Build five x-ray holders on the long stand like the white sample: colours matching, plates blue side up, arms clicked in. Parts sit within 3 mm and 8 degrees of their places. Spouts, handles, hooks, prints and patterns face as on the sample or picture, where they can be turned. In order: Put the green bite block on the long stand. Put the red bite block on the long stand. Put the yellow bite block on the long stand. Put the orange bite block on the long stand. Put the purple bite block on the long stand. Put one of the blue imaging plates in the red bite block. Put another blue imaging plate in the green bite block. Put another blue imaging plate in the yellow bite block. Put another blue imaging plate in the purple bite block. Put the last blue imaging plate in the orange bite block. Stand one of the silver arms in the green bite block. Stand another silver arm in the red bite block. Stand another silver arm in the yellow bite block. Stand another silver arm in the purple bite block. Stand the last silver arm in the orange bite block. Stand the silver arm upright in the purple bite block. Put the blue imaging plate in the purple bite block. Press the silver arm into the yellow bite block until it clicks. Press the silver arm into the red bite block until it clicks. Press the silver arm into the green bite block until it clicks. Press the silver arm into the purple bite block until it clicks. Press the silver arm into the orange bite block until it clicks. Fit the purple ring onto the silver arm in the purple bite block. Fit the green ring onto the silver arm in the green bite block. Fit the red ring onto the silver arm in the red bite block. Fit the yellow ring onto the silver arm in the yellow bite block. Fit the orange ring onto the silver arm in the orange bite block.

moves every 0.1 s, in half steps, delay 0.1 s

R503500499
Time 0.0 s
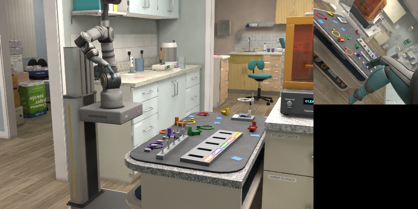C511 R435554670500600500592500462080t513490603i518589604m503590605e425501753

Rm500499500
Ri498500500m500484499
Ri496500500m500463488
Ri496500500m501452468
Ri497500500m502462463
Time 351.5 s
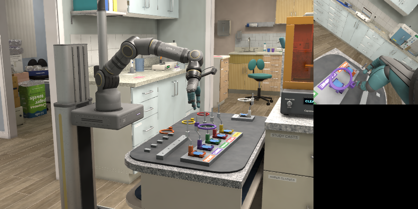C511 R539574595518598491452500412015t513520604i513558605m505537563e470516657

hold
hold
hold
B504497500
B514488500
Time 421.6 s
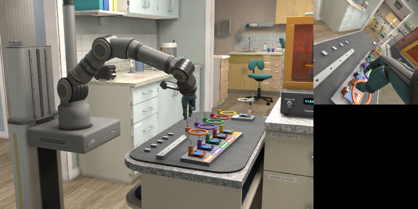C511 R528576574494600506546498589019t513517604i513561605m505537562e451512578

R475482499501538503500
R471488499501544503500
R468490501501546503500
R468488501501546503500
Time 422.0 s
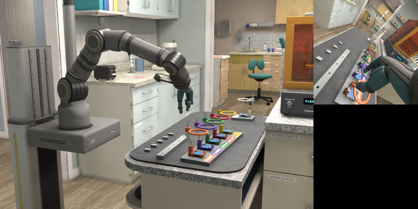C511 R524572574494600507565498576019t513517604i513561605m505537562e443504582

R469490499501544503500
R469488499501544503500
R469490499501544503500
R468488501502546501500
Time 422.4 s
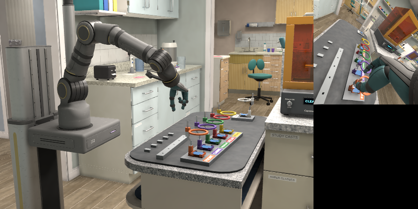C511 R518570574495599510584499554019t513517604i513561605m505537562e434497589

R470490501502546501500
R469488499501544503500
R469490499501544503500
R469488499502544501500
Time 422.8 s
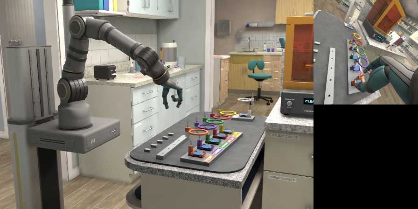C511 R513568575498599512596499528019t513517604i513561605m505537562e426493596

R470490501502546501500
R470488501502544501500
R470490501504544501500
R469490499504544501500
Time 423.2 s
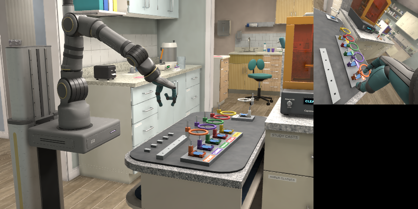C511 R507566575501599513600499500019t513517604i513561605m505537562e417491603

R471490499502544501500
R471490499502544501500
R475490500502538501500
R479492500502530501500
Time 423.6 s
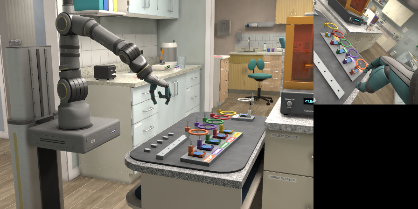C511 R502564575505599514596499472019t513517604i513561605m505537562e410491610

R488496498502518501500
hold
hold
hold
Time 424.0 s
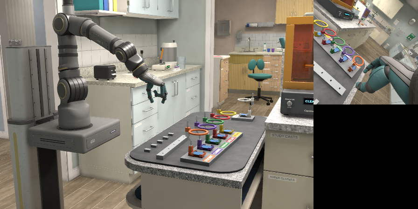C511 R500564575506599515593500462019t513517604i513561605m505537562e408491612

hold
hold
hold
hold
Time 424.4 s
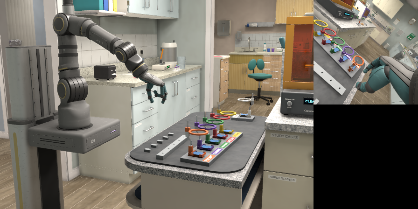C511 R500564575506599515593500462019t513517604i513561605m505537562e408491612

hold
hold
hold
hold
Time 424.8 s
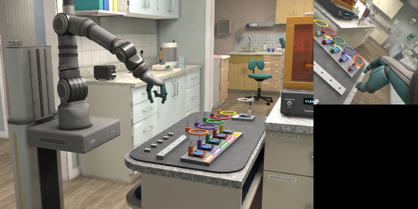C511 R500564575506599515593500462019t513517604i513561605m505537562e408491612

done
